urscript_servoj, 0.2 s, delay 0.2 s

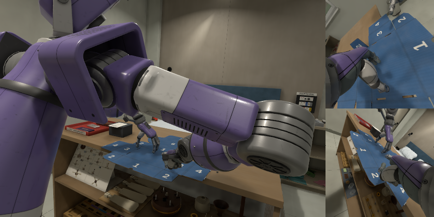R joints 53 78 -63 127 39 -22 22, 398 -190 833, 17 14 -98, 70 68 22, 0, tips 31 83 87, 27 145 96, 5 40 64, -10 38 59. L joints 91 28 -77 79 77 -59 -32, 563 45 834, 7 17 -98, -24 96 15, 78, tips 15 0 124, 21 -93 125, 4 -94 126, -12 -94 122. Torso joints 427. Base. Camera -211 -473 1192, 86 48 -15, 49 -87 6
servoj([0.9194, 1.3527, -1.0914, 2.2162, 0.6804, -0.3838, 0.3871]) # right
rq_move(255) # right
set_thumb([0.031, 0.083, 0.087]) # right
set_index([0.027, 0.145, 0.096]) # right
set_middle([0.005, 0.040, 0.064]) # right
set_ring([-0.010, 0.038, 0.059]) # right
servoj([1.5850, 0.4885, -1.3392, 1.3766, 1.3442, -1.0211, -0.5616]) # left
rq_move(47) # left
set_thumb([0.015, 0.000, 0.124]) # left
set_index([0.021, -0.093, 0.125]) # left
set_middle([0.004, -0.094, 0.126]) # left
set_ring([-0.012, -0.094, 0.122]) # left
set_torso([0.427])
set_base([0.000, 0.000, 0.0000])

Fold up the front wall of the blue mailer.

servoj([0.3098, 1.1682, -0.8059, 2.3029, -0.2054, -0.4431, 0.9514]) # right
set_index([0.027, 0.145, 0.095]) # right
servoj([1.6260, 0.3810, -1.3601, 1.1419, 1.4919, -1.1018, -0.9665]) # left
rq_move(48) # left
set_thumb([0.015, -0.001, 0.124]) # left
set_middle([0.004, -0.094, 0.125]) # left
set_base([0.000, 0.000, -0.0001])
